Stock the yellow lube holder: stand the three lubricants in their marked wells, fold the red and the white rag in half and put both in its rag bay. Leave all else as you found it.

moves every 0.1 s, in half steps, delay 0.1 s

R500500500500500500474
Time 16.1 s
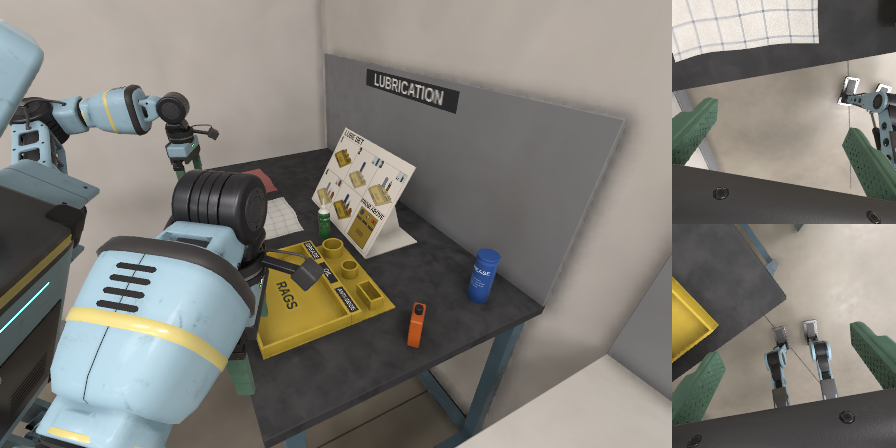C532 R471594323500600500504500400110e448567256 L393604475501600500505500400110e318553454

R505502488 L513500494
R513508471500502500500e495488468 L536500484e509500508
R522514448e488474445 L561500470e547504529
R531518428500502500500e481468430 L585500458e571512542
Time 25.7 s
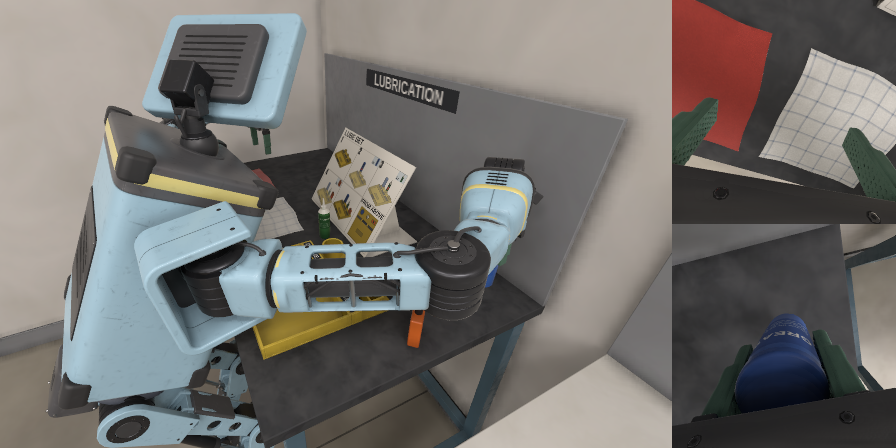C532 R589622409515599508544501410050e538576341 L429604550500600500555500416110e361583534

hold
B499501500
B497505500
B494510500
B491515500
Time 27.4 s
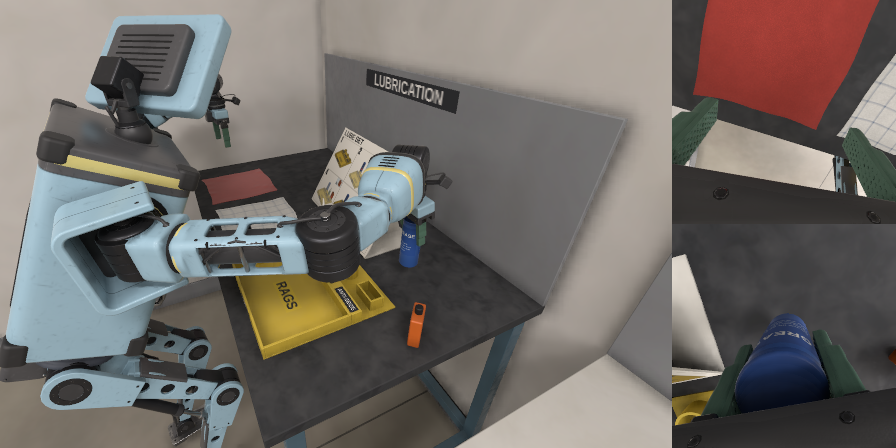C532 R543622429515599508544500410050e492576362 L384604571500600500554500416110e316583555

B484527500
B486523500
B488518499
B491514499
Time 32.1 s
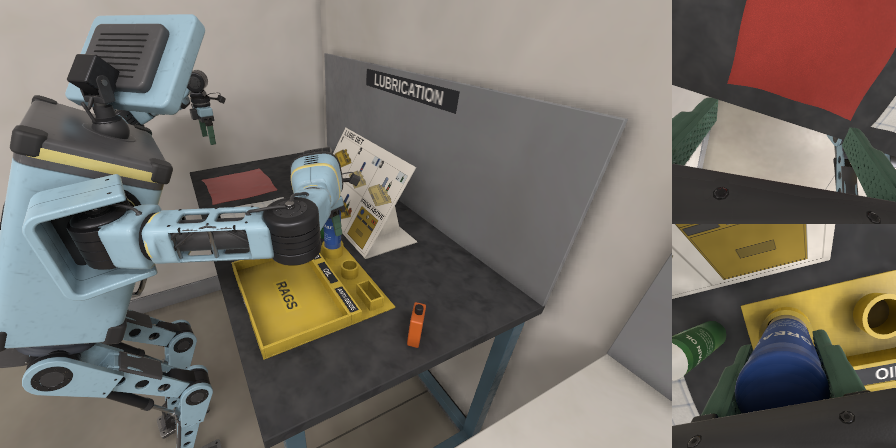C532 R496634456516598508543500410050e479580375 L371604578500600500554500416110e303582562

R500506500
hold
hold
R500500500500500500525
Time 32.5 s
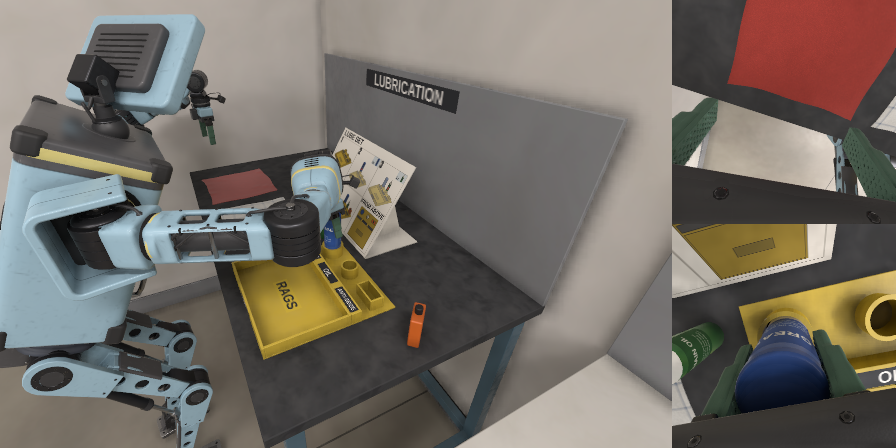C532 R496636456516598508543500410050e479581375 L371604578500600500554500416110e303582562

hold
hold
hold
hold
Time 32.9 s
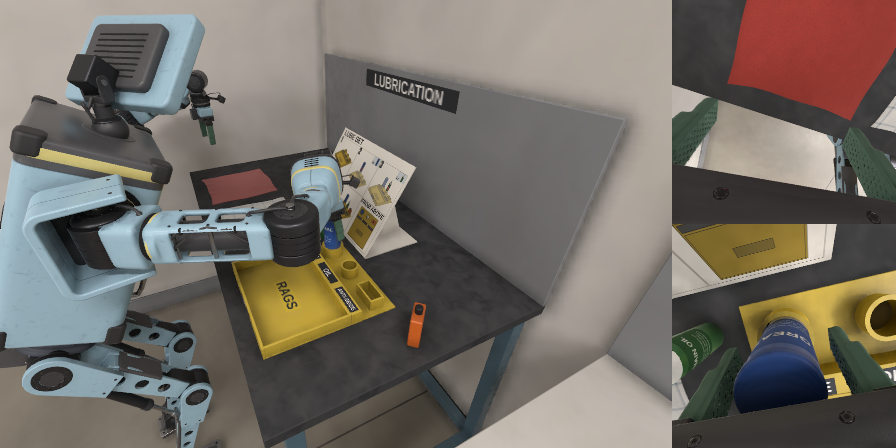C532 R496636456516598508543500410075e479581375 L371604578500600500554500416110e303582562

hold
R498482501497500503500
R497458500495500507500
R497434500496500508500
R495424504496498508500
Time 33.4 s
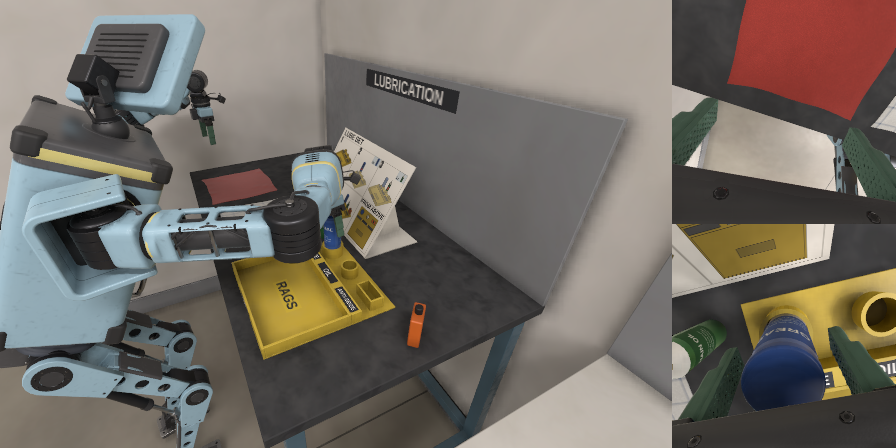C532 R495630456512599505543500410075e479577377 L371604578500600500554500416110e303582562

R493430516494490508500
R489450530494482508500
R485472541494474508500
R484490544494470508500
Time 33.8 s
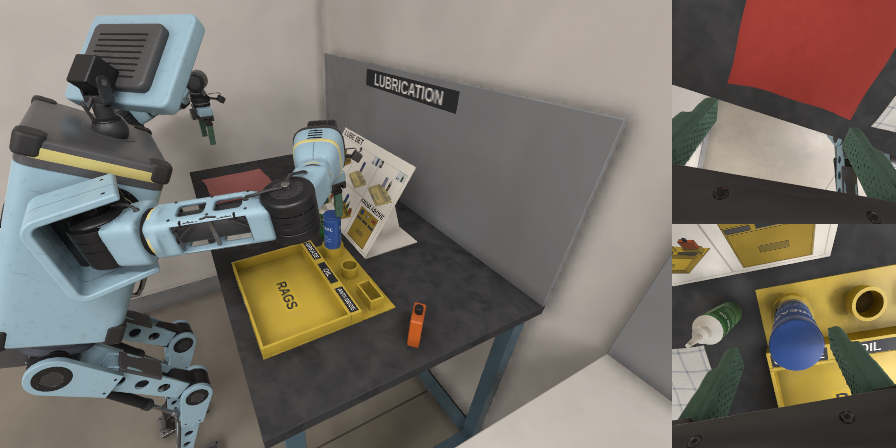C532 R494616461506600503552499415075e478572386 L371604578500600500554500416110e303582562

R484498547495468507500
R484500550495466507500
R484500550497468505500
R487500547498472501500
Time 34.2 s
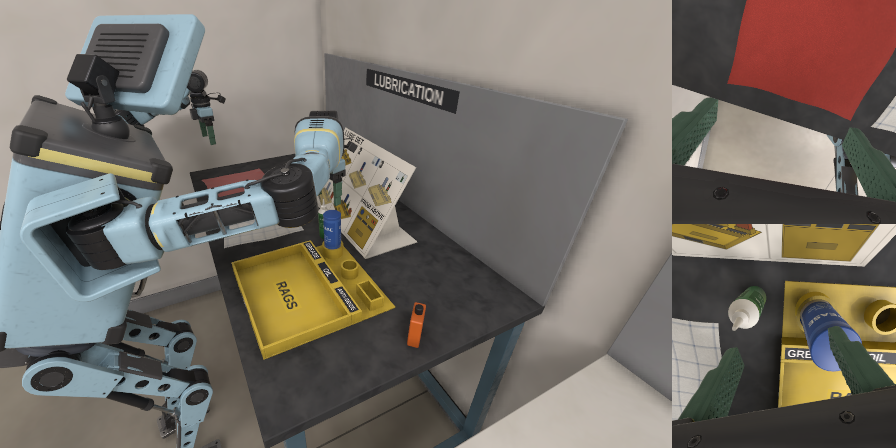C532 R490615471500600499572500430075e475572398 L371604578500600500554500416110e303582562

R491500536502478499500
R493502524502484499500
R496502511
R500500503500498500500
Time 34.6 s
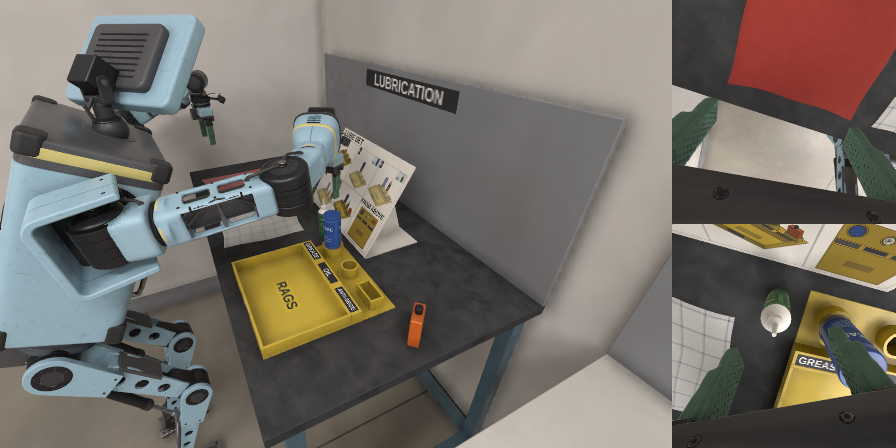C532 R488616478500600500581500442075e474572404 L371604578500600500554500416110e303582562

hold
hold
R498520504500500500493
R496542508
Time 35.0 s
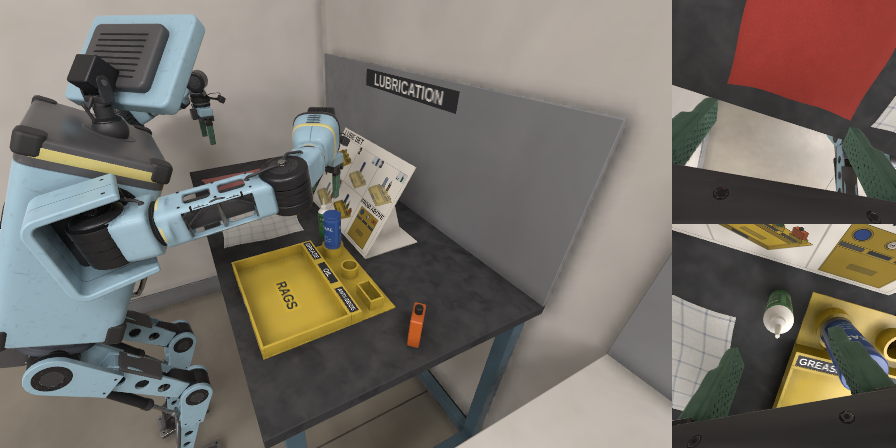C532 R488617479500600500581500442072e474572404 L371604578500600500554500416110e303582562

R496564508
R497574505
R498572501
R500562500
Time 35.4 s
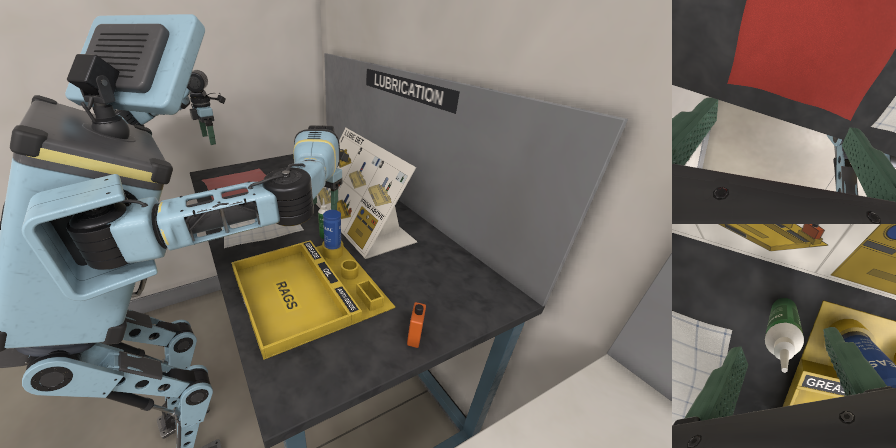C532 R487632480500600499581500442068e474580404 L371604578500600500554500416110e303582562

R500548500
R500536500
R500518500
R500506500
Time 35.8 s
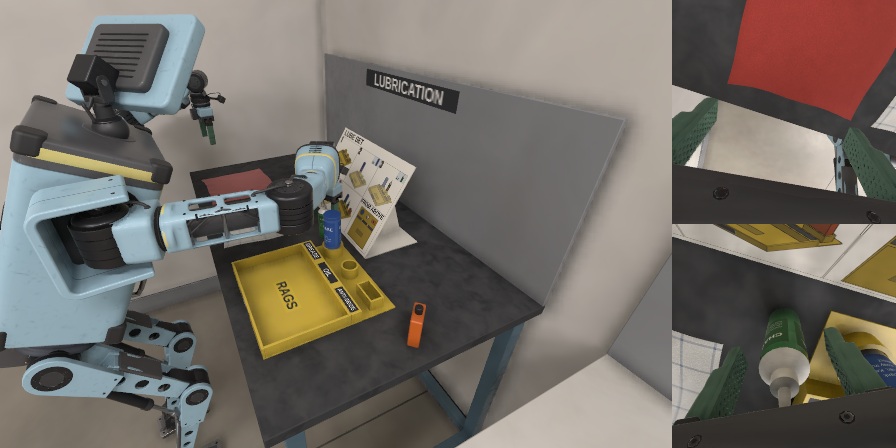C532 R487640480500600499582500442068e474584404 L371604578500600500554500416110e303582562

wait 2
R500500500500500500460
R500500500500500500460
R500500500500500500460
R500500500500500500460
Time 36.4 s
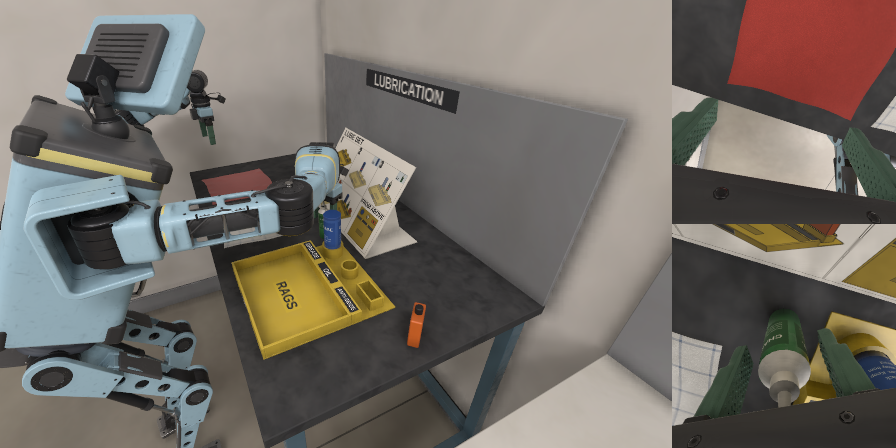C532 R487640480500600500582500442044e474584404 L371604578500600500554500416110e303582562

R500500500500500500463
hold
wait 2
R500484500
R500466500
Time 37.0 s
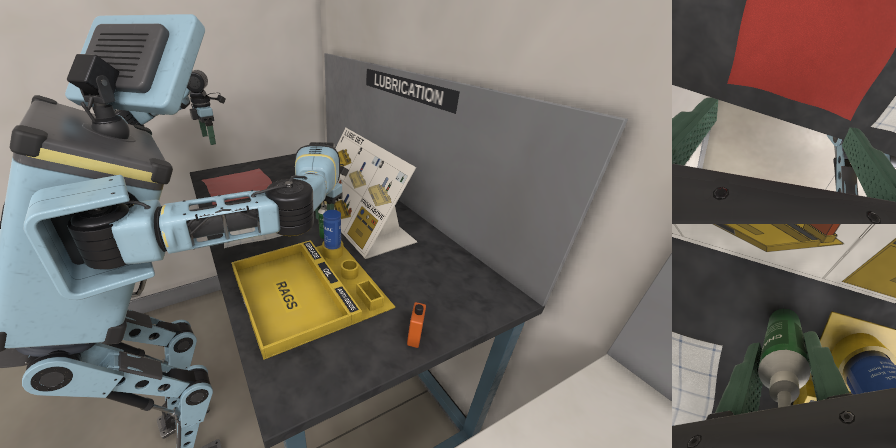C532 R487640480500600499582500442035e474584404 L371604578500600500554500416110e303582562

R500450500e500468497
R500444500
R500452500
R498464501503500500500
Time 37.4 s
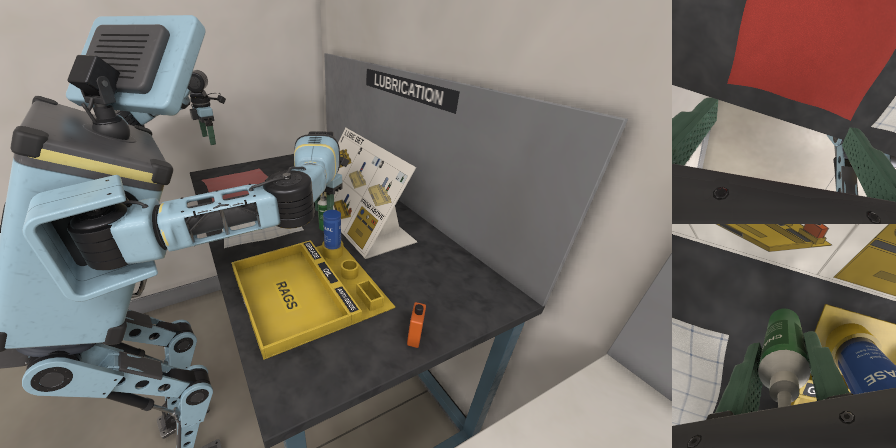C532 R488629480500600500581500442035e474577404 L371604578500600500554500416110e303583562

R499482498
hold
hold
R501500502
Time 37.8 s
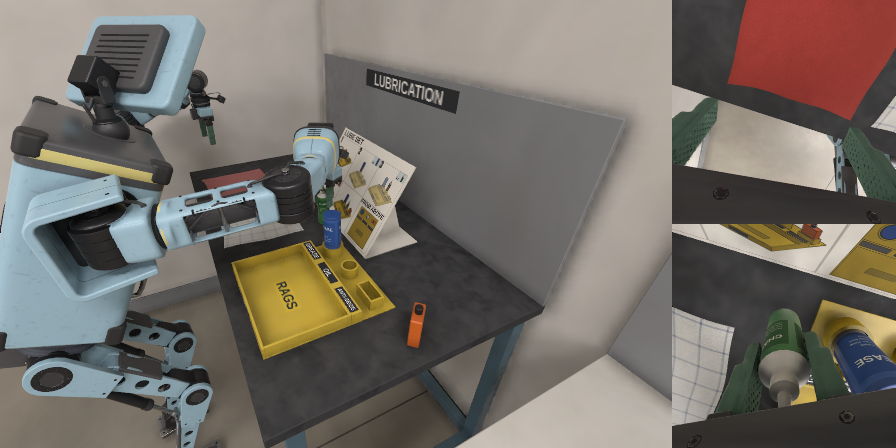C532 R487626480500600501581500442035e474576404 L371604578500600500554500416110e303583562

hold
R499496498
R496478493
R490460482
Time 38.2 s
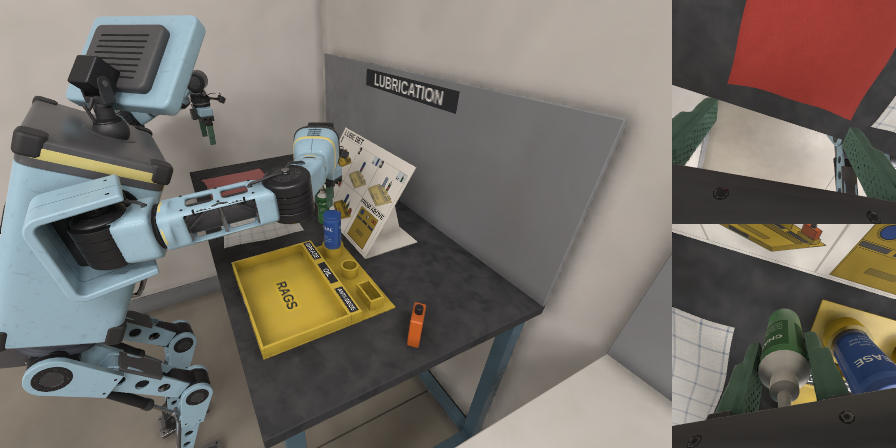C532 R487624479500600501581500442035e474576403 L371604578500600500554500416110e303583562

R477456454500502500500
R465462426498504501500
R459476409498504501500
R460488401498504501500
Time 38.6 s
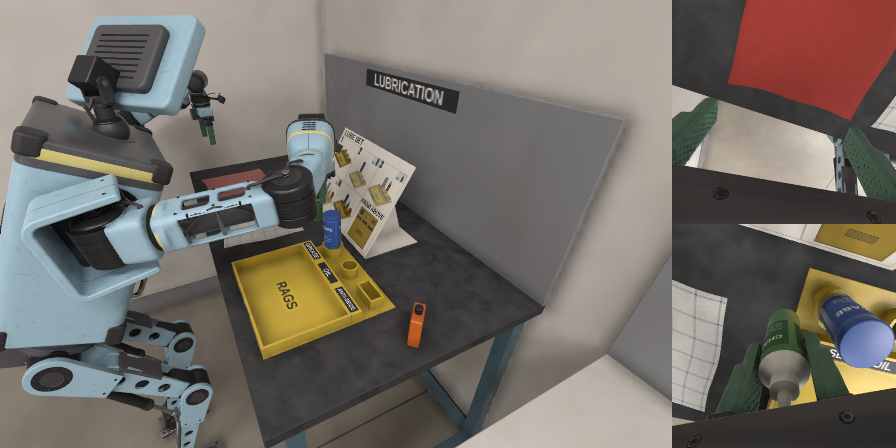C532 R480616465500600501580500440035e477572389 L371604578500600500554500416110e303583562

R474498397498506501500
R500500399498506501500e502500402
R538500411498506501500e497500414
R572500430498504501500e495502437
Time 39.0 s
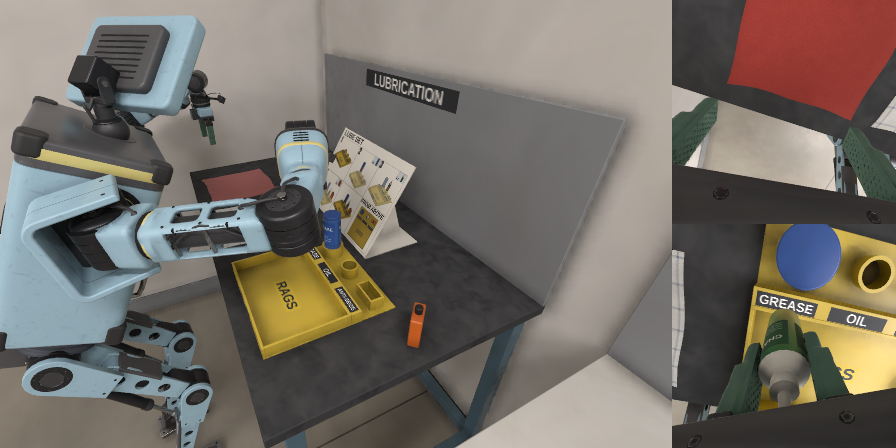C532 R480616444500600500578500437035e478573368 L371604578500600500554500416110e303583562

R593504449498504501500
R600512461500504500500
R591530469499504498500
R578546475499504498500
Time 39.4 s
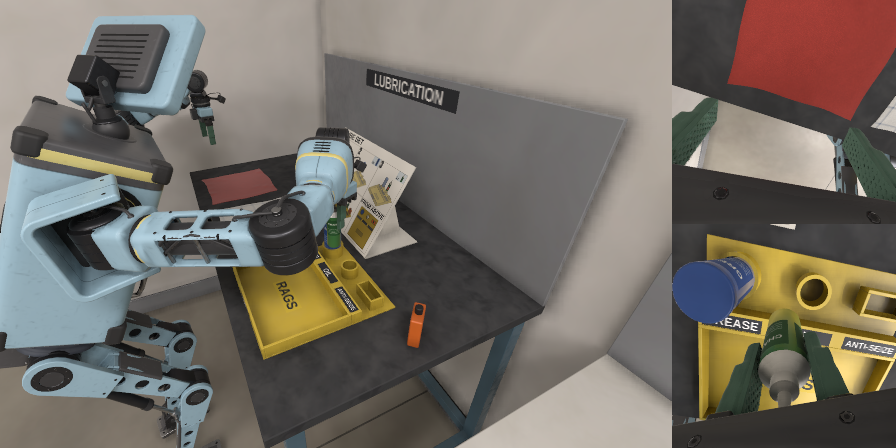C532 R501619434499600500576501435035e477575362 L371604578500600500554500416110e303583562

R550548485
R523544494
R506524498
R500508500
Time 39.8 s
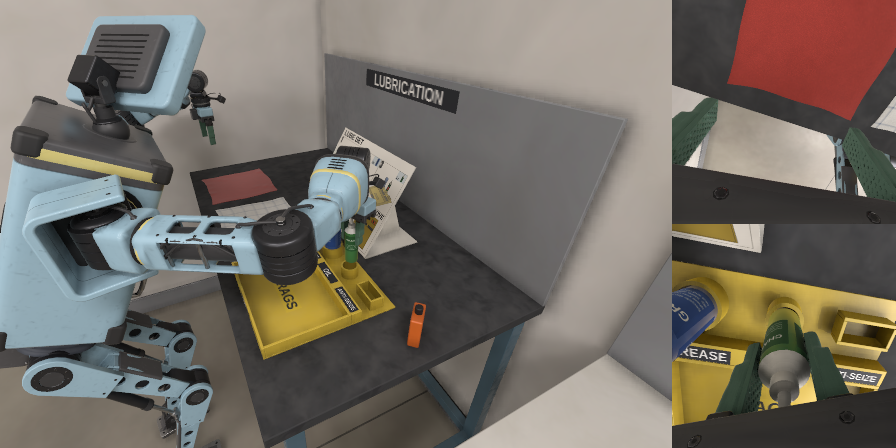C532 R507628432500600500575500434035e478579362 L371604578500600500554500416110e303583562

hold
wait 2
R496502498
R493506495
R493506495
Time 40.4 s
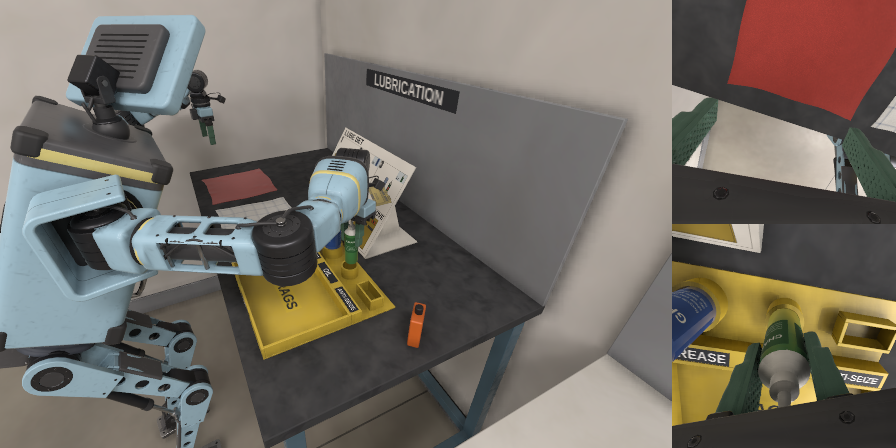C532 R507628432500600500575500434035e478579361 L371604578500600500554500416110e303583562

R495508497
R496510498
R499510498
R500510500
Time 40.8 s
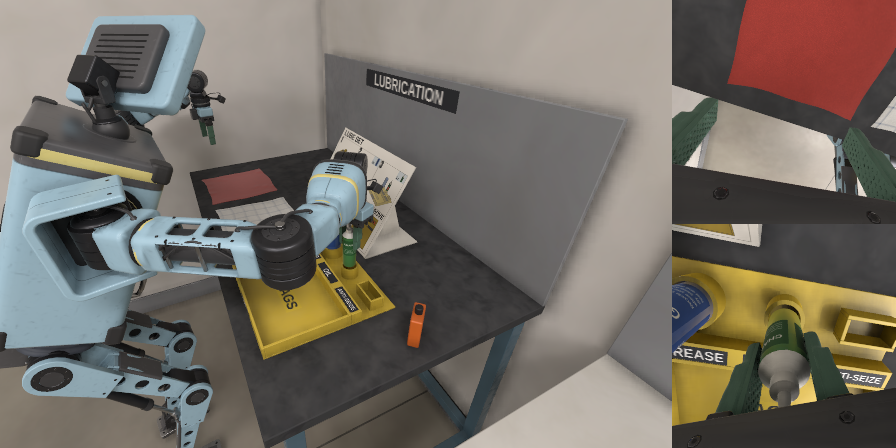C532 R506630431500600500575500434035e477580360 L371604578500600500554500416110e303583562

R500510500
R500510500
R500510500
R500512500
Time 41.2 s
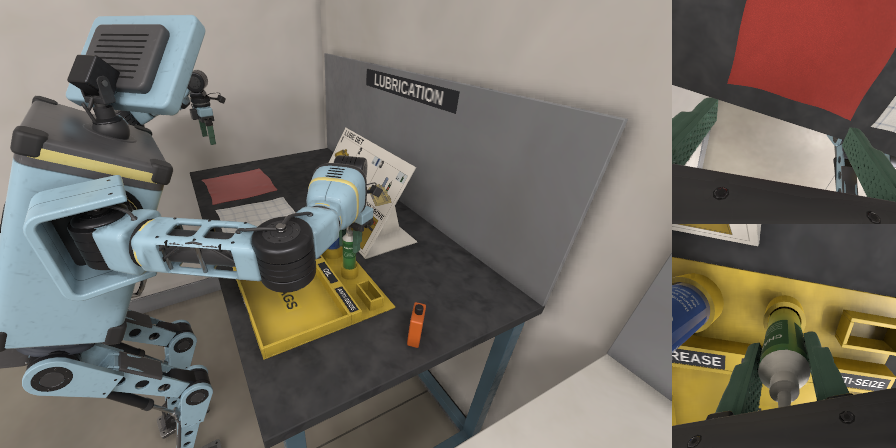C532 R506633431500600500575500434035e477581360 L371604578500600500554500416110e303583562

R500512500
R500510500
R500510500
R500510500
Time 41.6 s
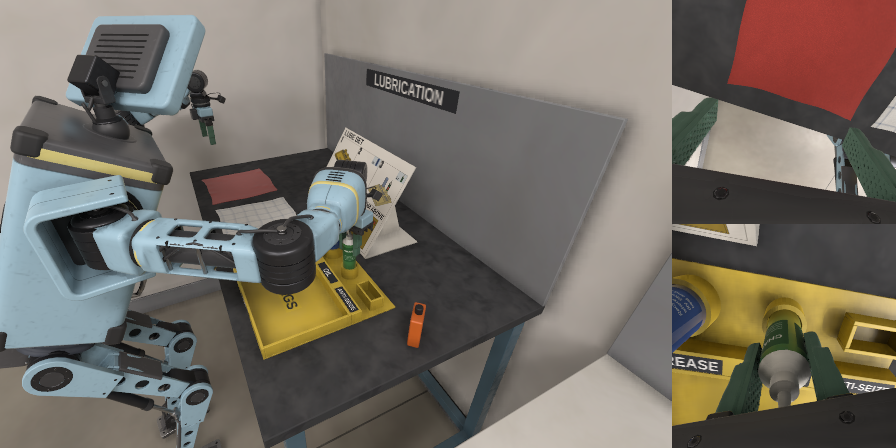C532 R506635431500600500575500434035e477583360 L371604578500600500554500416110e303583562

R500510500
R500510500
R500510500
R500510500
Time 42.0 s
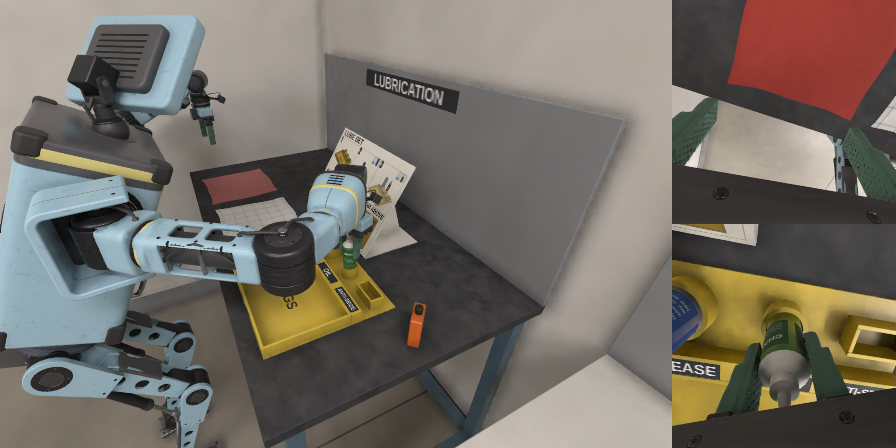C532 R506638431500600500575500434035e477584360 L371604578500600500554500416110e303583562

R500508500
hold
hold
R500500500502500499525
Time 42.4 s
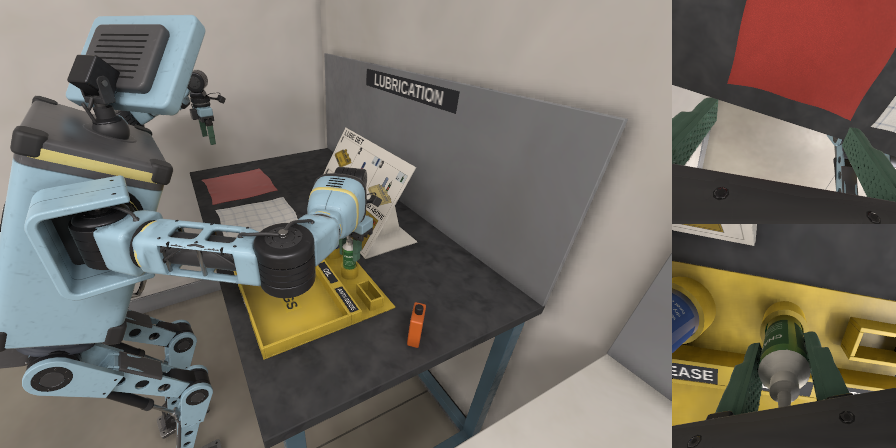C532 R506639431500600500575500434035e477584360 L371604578500600500554500416110e303583562

hold
R500500500500500500500
hold
hold
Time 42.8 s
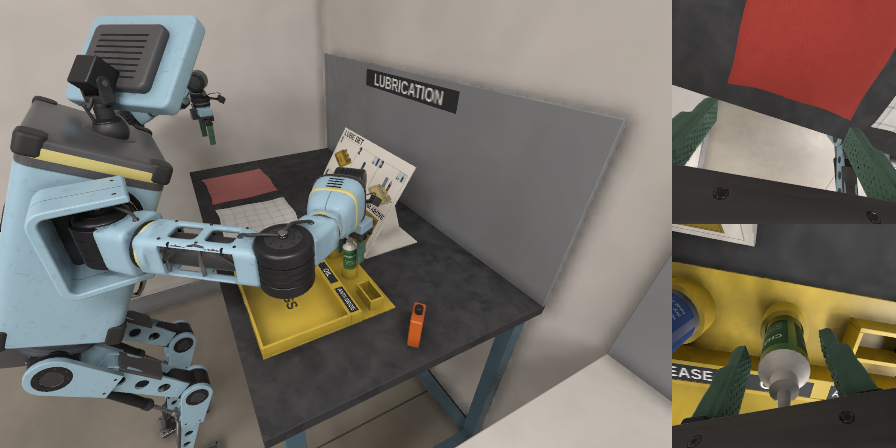C532 R506639431500600500575500434060e477584359 L371604578500600500554500416110e303583562

hold
R500478497500500500532
R502458490
R504450473500506500500
R506452456500516500500e492476465
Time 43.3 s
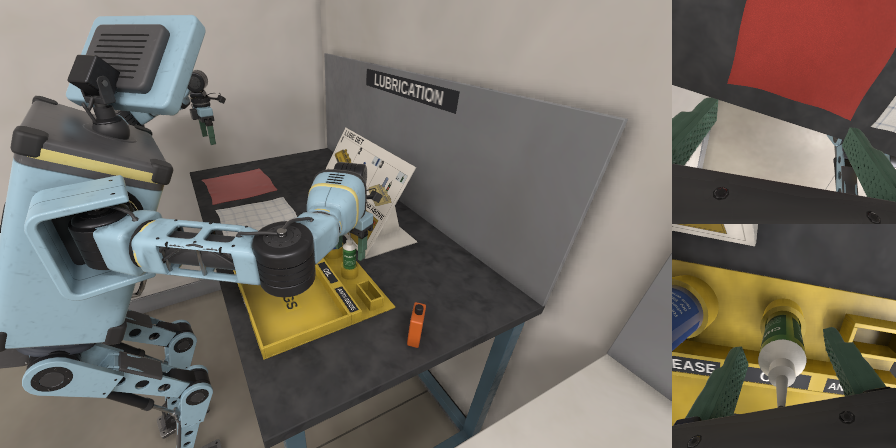C532 R506633430500600500575500434081e477581357 L371604578500600500554500416110e303583562

R506464448500526500500e488480458
R508480447500532500500
R511490441500534500500
R514496432498534501500
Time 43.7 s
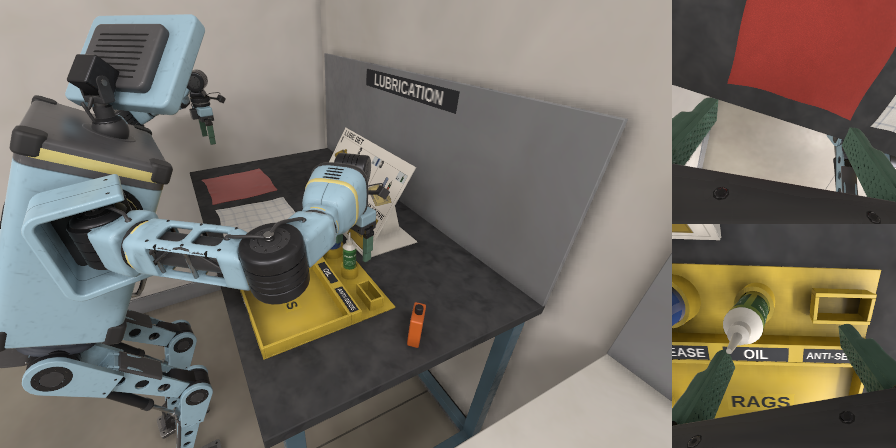C532 R508626418501600500560500420092e474579347 L371604578500600500554500416110e303582562

R521498428498536501500
R530500426500536500500
R541500427500534500500
R548500429500536500500
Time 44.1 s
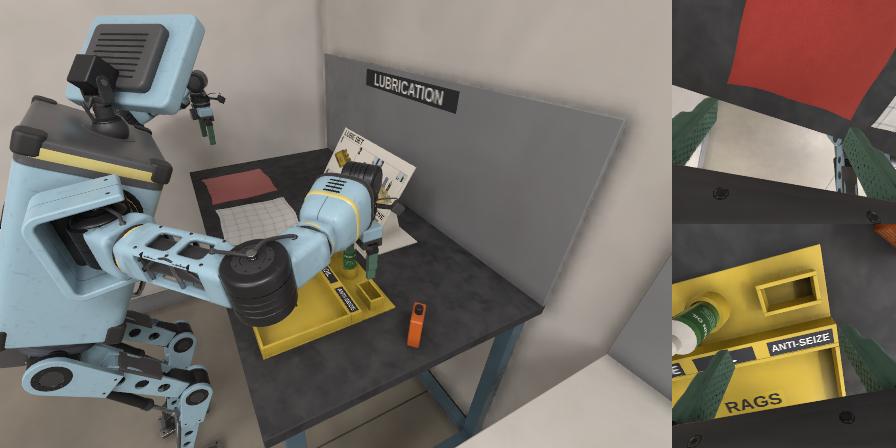C532 R513626402500600500536500407092e470580338 L371604578500600500554500416110e303582562

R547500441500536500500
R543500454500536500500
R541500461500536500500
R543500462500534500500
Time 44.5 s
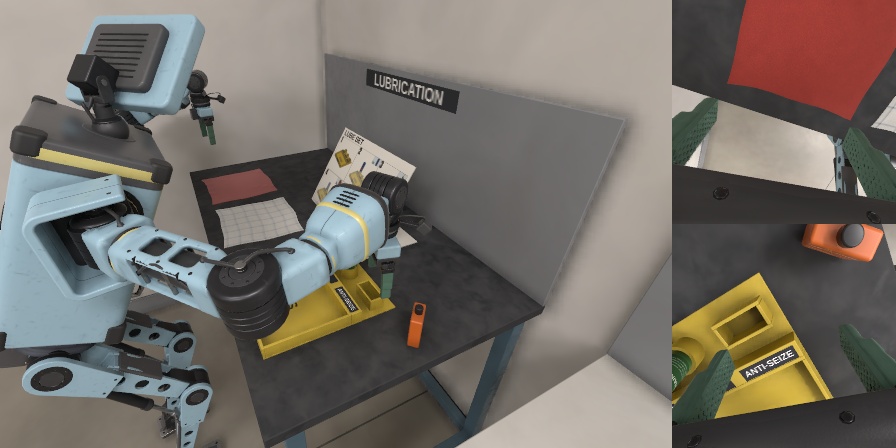C532 R523626390500600500509500400092e469580336 L371604578500600500554500416110e303582562

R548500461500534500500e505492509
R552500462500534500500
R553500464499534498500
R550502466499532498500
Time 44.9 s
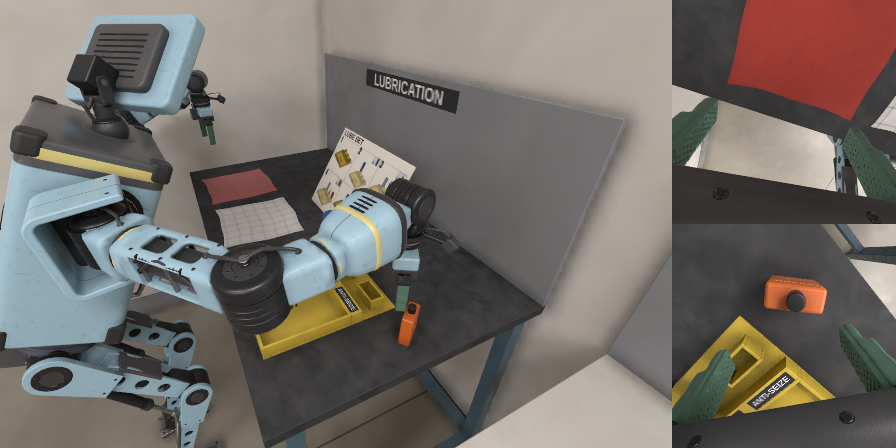C532 R534626381500600500483500402092e470579339 L371604578500600500554500416110e303582562

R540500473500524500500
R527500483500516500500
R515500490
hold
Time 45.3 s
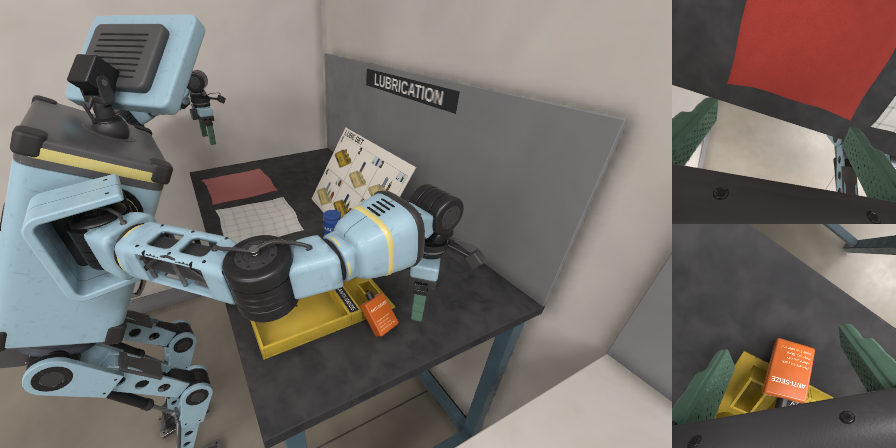C532 R541626376499600500466500406092e472579343 L371604578500600500554500416110e303582562

hold
hold
R491504505498506494490
R483508511493512488500
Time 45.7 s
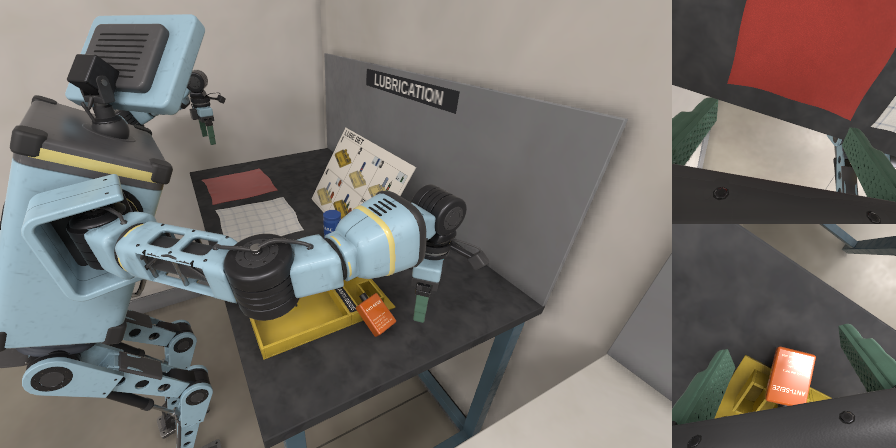C532 R541626376501600499465500406085e472579342 L371604578500600500554500416110e303582562

R474512516488516482500
R468514521485518479500
R462516523485520476500
R462516523484522474500
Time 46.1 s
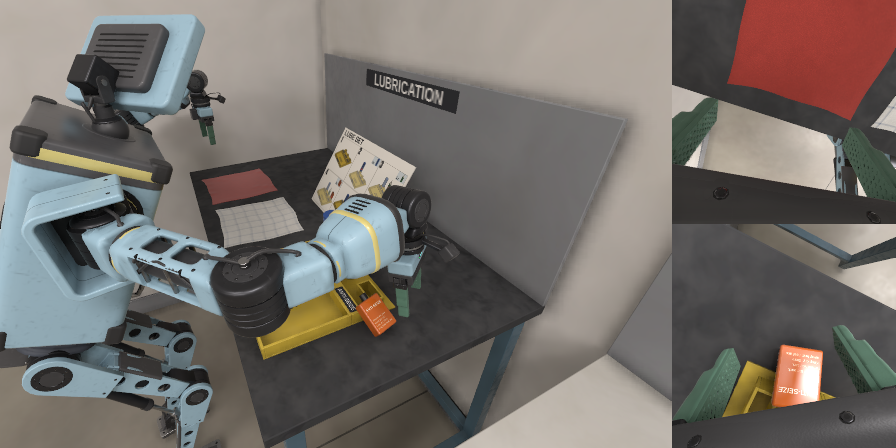C532 R534629381516598487452496412082e469580336 L371604578500600500554500416110e303582562

R462516523484522474500
R462516523485522476500
R462516521484522477500
R461516522482522476500
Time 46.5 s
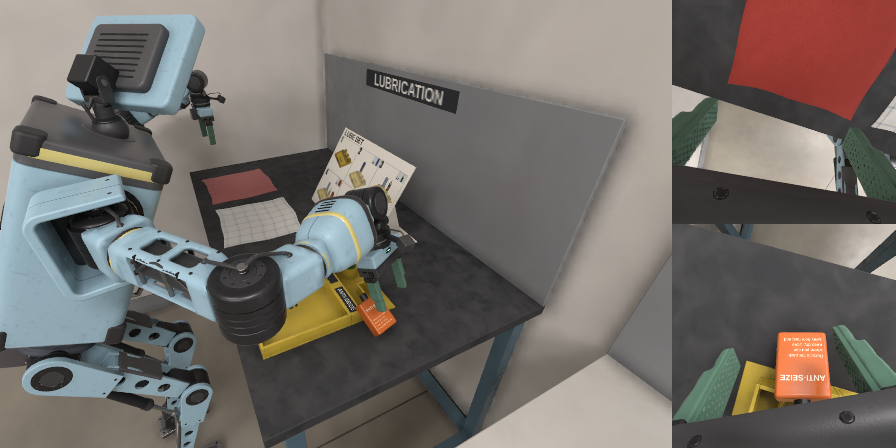C532 R526633386531591471438496422082e469582336 L371604578500600500554500416110e303582562

R462514523484522477500e513502525
R465514521485520479500e515502531
R471510516489514483500
R479506509493510488500
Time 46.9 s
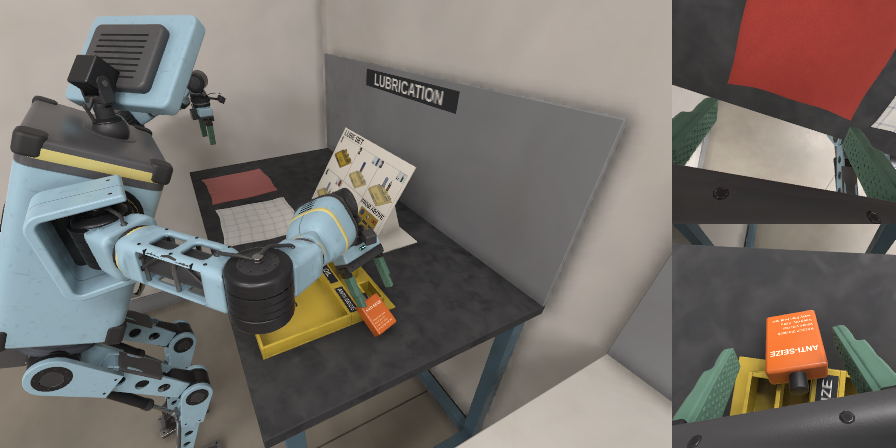C532 R518636390540581456427499432082e471583342 L371604578500600500554500416110e303583562

R491502505496506493500
hold
hold
hold
R502516496500500503500
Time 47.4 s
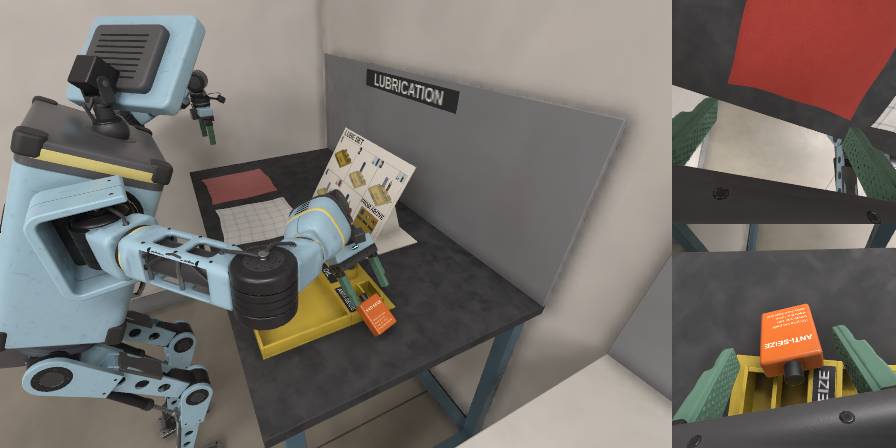C532 R517636391542578454425501434082e472583343 L371604578500600500554500416110e303583562

R504532492
R505540491
R507538489
R507532489
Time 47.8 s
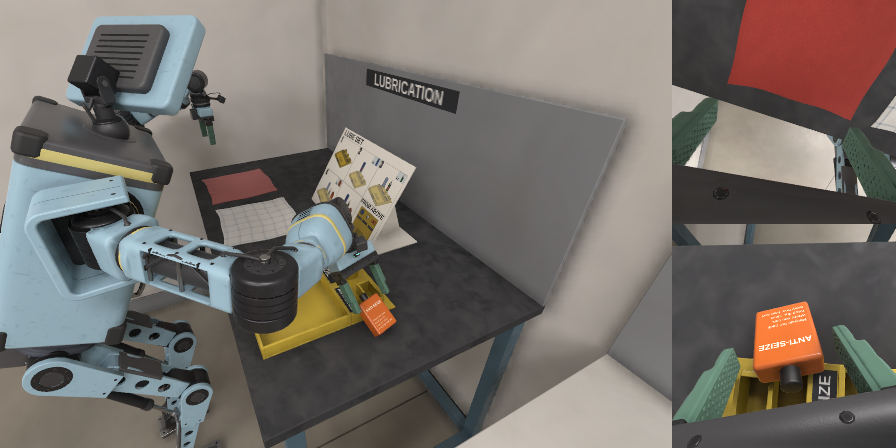C532 R518643389541579454425500434082e472586342 L371604578500600500554500416110e303583562

R506522492
R505512496
R502504499
hold
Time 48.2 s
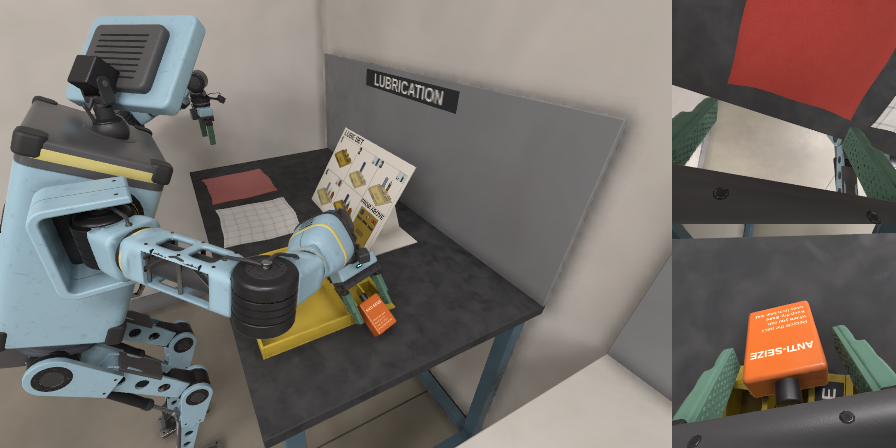C532 R519647387541579454425500434082e472587342 L371604578500600500554500416110e303583562

hold
R500500500500498500460
R500500500500498500460
R500500500500500500460
R500500500500500500460
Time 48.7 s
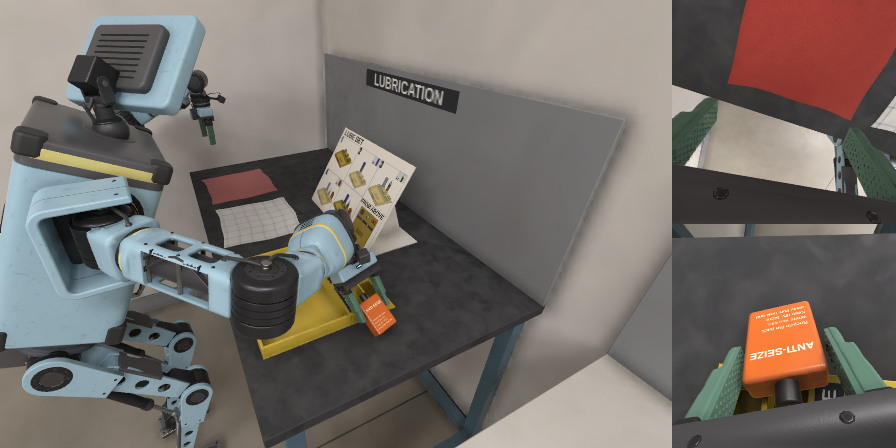C532 R519647387541579454426500433060e472587342 L371604578500600500554500416110e303583562

R500500500500500500490
R500500500500500500490
R500500500500500500490
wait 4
R500486500
R500470500
R499456498
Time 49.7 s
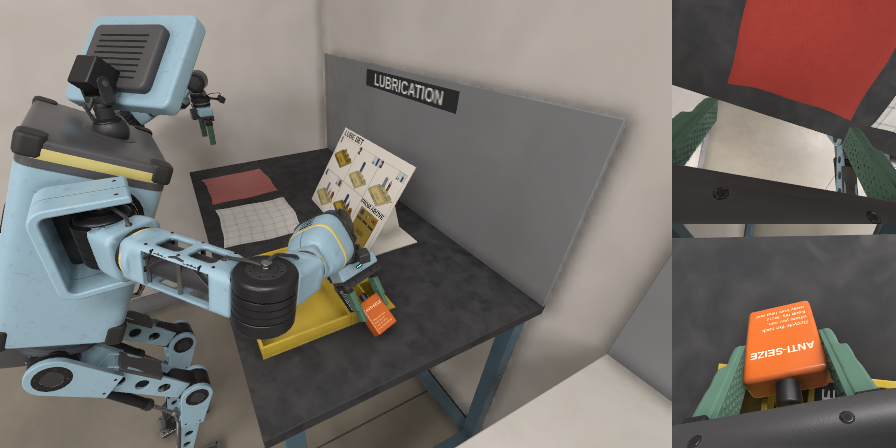C532 R519645387541579454426500433059e471586341 L371604578500600500554500416110e303583562

R499450498
R500456500
R501470502
R501484502
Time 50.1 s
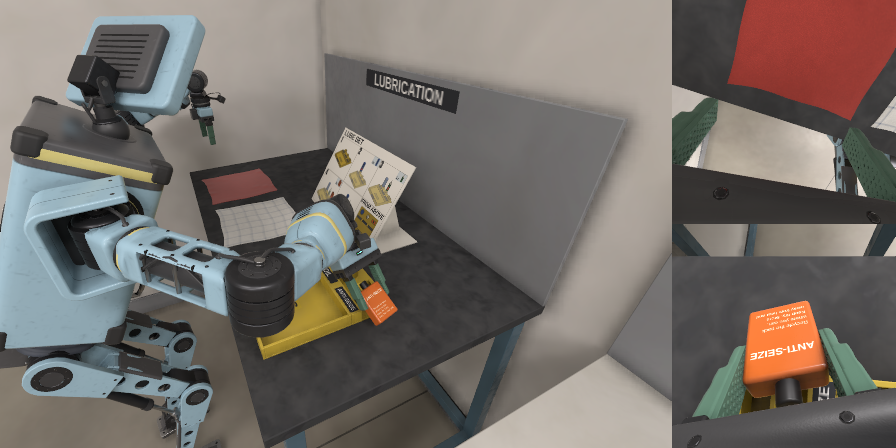C532 R519636387541579454426500433059e471583340 L371604578500600500554500416110e303583562

hold
hold
R500496503499494506500
R499494508502488512500
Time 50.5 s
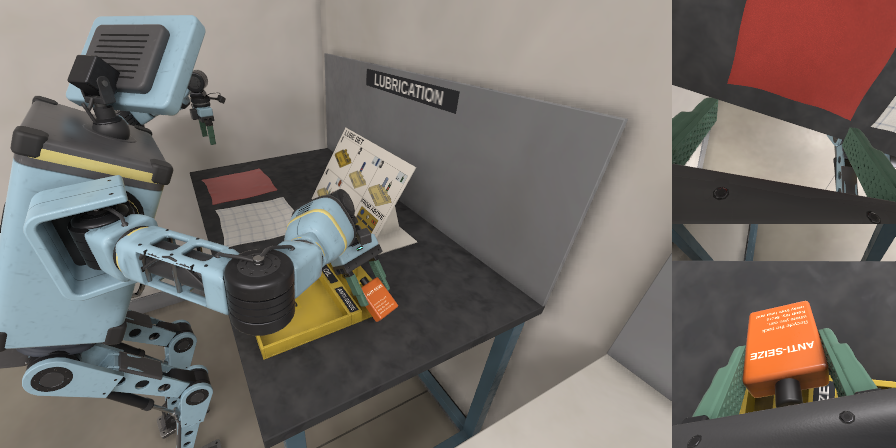C532 R519635387541579454426499433059e471583340 L371604578500600500554500416110e303583562

R502492512504484515500
R501492514505480519500
R500490516505476522500
R500490516503474523500
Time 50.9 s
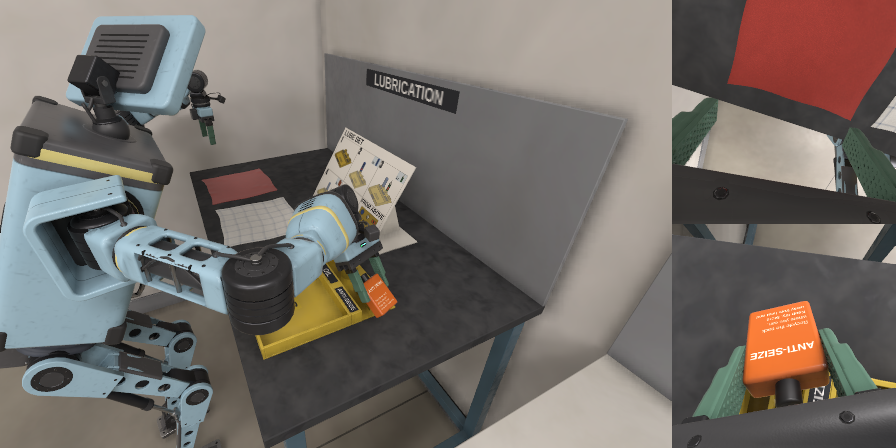C532 R519633390536586462437492423059e471581340 L371604578500600500554500416110e303583562

R500492516503474523500
R500492516505474522500e500490500
R500492516505474522500e502486506
R500492516503474523500
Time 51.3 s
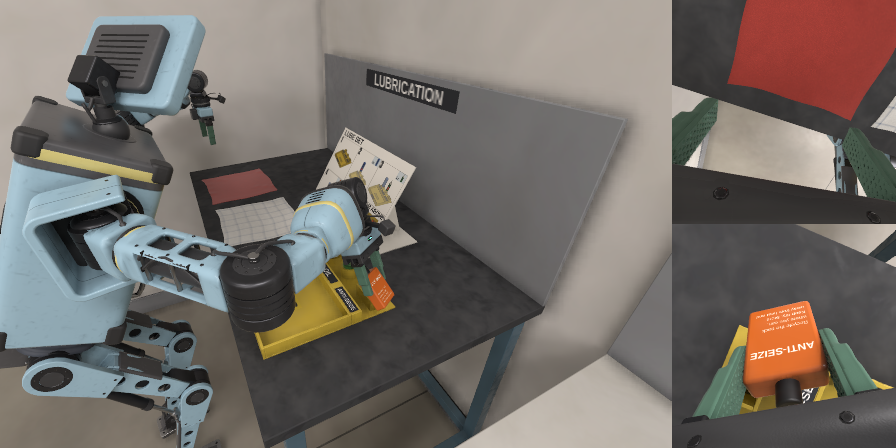C532 R519631393528591471453486413059e471580340 L371604578500600500554500416110e303583562

R500494516503472523500
R499496514503474523500
R499494514503474523500
R499496514505474522500
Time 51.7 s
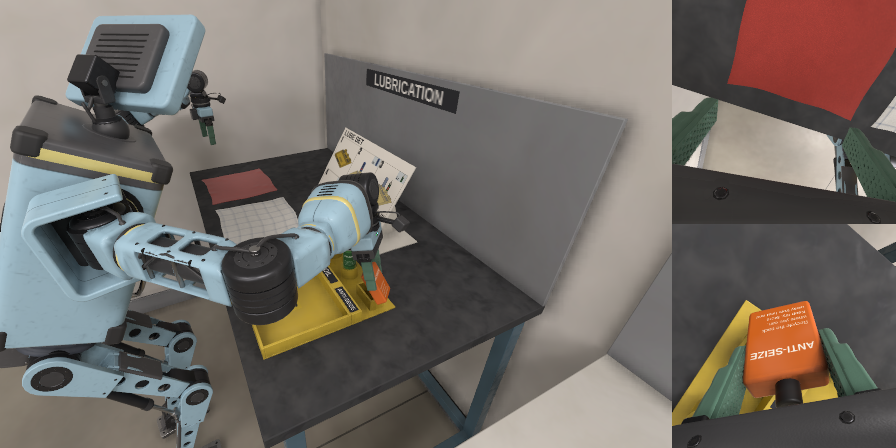C532 R519630397515597479477483404059e472579343 L371604578500600500554500416110e303582562

R497498515506474523500
R497498515503474523500
R499498514503474523500
R500500516503474523500
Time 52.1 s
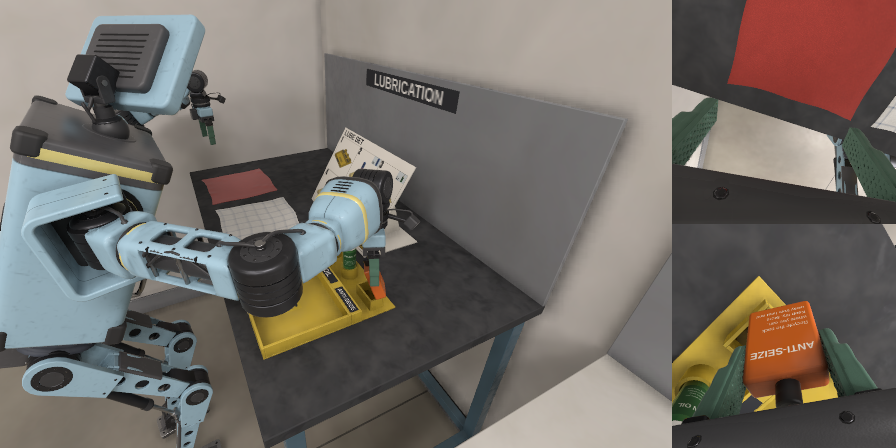C532 R519630400501599484500484401059e474579347 L371604578500600500554500416110e303582562

R499502514503474523500
R499504514505474522500
R499504514505474522500
R499504514503476523500
